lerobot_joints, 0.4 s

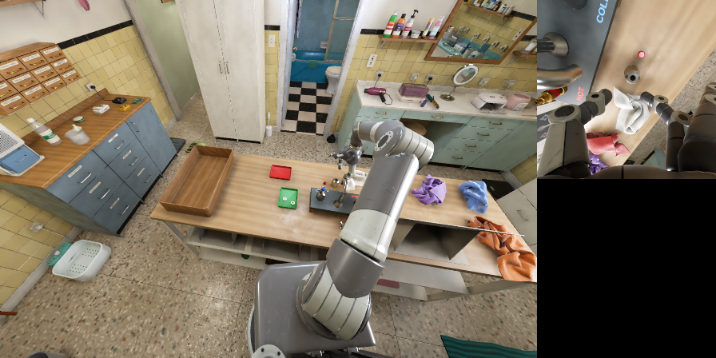R joints 39 59 21 67 -40 67 -41, 678 -321 154, 1 0 -100, 99 12 1, 48, tips 0 -37 176, 30 124 158, 0 35 178, -30 122 159. Torso joints 920. Base. Camera 17 152 924, 63 -4 -77, -7 -100 0
{"j1.pos": 38.9, "j2.pos": 59.3, "j3.pos": 20.9, "j4.pos": 66.9, "j5.pos": -39.8, "j6.pos": 66.9, "j7.pos": -40.8, "grip.pos": 31, "thumb_x.pos": 0.0, "thumb_y.pos": -36.5, "thumb_z.pos": 175.7, "index_x.pos": 30.3, "index_y.pos": 124.1, "index_z.pos": 157.6, "middle_x.pos": 0.0, "middle_y.pos": 34.6, "middle_z.pos": 178.1, "ring_x.pos": -30.3, "ring_y.pos": 122.4, "ring_z.pos": 158.9, "t1.pos": 919.8, "forward.pos": 0.0, "left.pos": 0.0, "turn_left.pos": 0.0}

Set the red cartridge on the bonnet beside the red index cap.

{"j1.pos": 47.1, "j2.pos": 47.6, "j3.pos": 23.6, "j4.pos": 80.2, "j5.pos": -38.8, "j6.pos": 66.3, "j7.pos": -43.4, "grip.pos": 32, "thumb_x.pos": 0.0, "thumb_y.pos": -36.9, "thumb_z.pos": 175.6, "index_x.pos": 30.3, "index_y.pos": 124.7, "index_z.pos": 156.5, "middle_x.pos": 0.0, "middle_y.pos": 34.4, "middle_z.pos": 178.1, "ring_x.pos": -30.3, "ring_y.pos": 124.0, "ring_z.pos": 156.8, "t1.pos": 920.0, "forward.pos": 0.1, "left.pos": 0.0, "turn_left.pos": 0.0}
